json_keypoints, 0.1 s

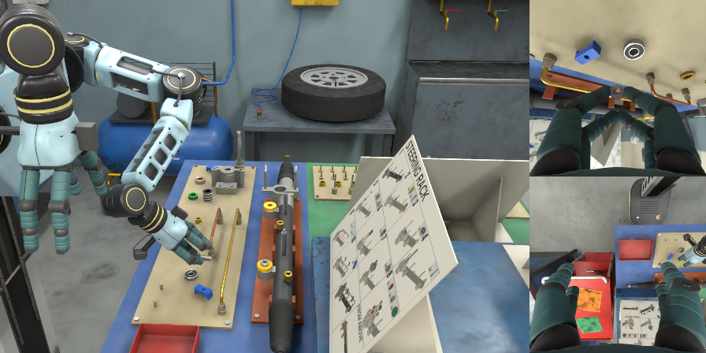R 308 -362 411, 0 0 -100, 0 100 0, 112, tips 19 -66 131, 19 66 131, -19 66 131, -19 -66 131. L 397 0 86, 57 33 -75, -50 87 0, 14, tips 18 14 130, 19 -16 131, -19 -6 128, -19 6 127. Base. Camera 594 -893 757, -5 88 -47, 100 6 0
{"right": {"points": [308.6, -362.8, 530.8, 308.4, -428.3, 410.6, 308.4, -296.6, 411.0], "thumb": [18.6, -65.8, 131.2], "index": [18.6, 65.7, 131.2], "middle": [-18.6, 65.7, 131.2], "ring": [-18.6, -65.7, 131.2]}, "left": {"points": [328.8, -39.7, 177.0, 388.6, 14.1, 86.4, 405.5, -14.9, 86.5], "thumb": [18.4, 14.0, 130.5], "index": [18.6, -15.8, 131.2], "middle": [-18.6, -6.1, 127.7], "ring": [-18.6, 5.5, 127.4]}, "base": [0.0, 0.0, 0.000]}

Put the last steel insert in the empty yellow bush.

{"right": {"points": [308.5, -362.6, 530.7, 308.3, -428.3, 410.7, 308.3, -296.6, 410.8]}, "left": {"points": [360.1, -20.0, 198.1, 405.0, 32.0, 99.2, 418.2, 16.9, 99.3], "thumb": [18.4, 7.0, 128.5], "index": [18.6, -2.8, 126.1], "middle": [-18.6, -5.1, 126.7], "ring": [-18.6, 3.5, 126.4]}}
